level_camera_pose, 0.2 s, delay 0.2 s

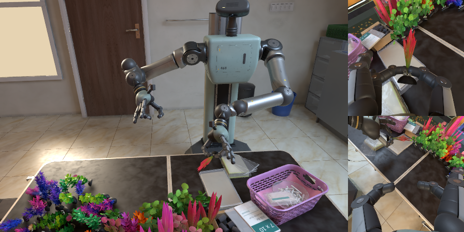R -98 471 993, 46 63 -62, -64 -26 -73, 44, tips 0 -32 129, 23 98 133, 0 30 131, -23 102 129. L 149 582 830, -29 54 -79, -81 30 50, 0, tips 0 13 129, 23 -78 145, 0 -5 131, -23 -79 145. Camera 673, -1 42 91, 100 3 0
R475618498546563438436474427044t500500500i500500500m500500500r500500500 L537646458471554421419530550000t500500500i500500500m500500500r500500500

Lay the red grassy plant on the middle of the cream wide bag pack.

Ri500505495 L540647453488556418405519526000t500496498m500507496r500501500
